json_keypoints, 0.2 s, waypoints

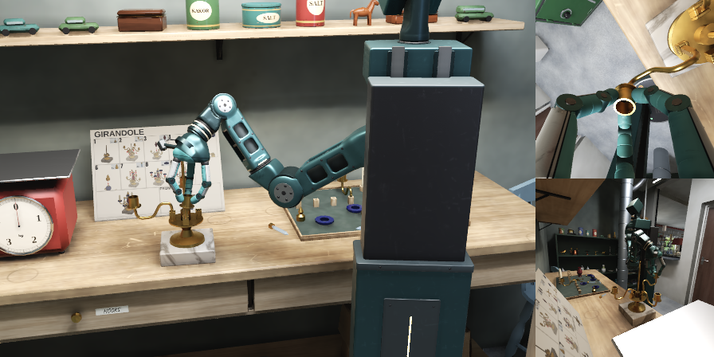R 106 521 221, -23 12 -97, 60 -77 -23, 20, tips 0 -18 152, 16 9 152, -16 9 151. Base. Camera -1246 215 761, 94 7 -34, 7 -100 -1
{"arm": {"points": [133.1, 507.5, 336.6, 93.9, 536.9, 225.2, 117.9, 506.1, 215.9], "thumb": [0.0, -17.6, 151.5], "index": [16.2, 9.3, 151.9], "middle": [-16.4, 9.5, 151.1]}, "base": [0.0, 0.0, 0.000]}

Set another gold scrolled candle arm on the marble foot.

{"arm": {"points": [133.8, 507.1, 335.5, 99.1, 531.1, 222.4, 114.5, 511.4, 216.4], "thumb": [0.0, 5.5, 139.2], "index": [-15.8, -8.7, 127.9], "middle": [13.5, -6.5, 131.1]}}
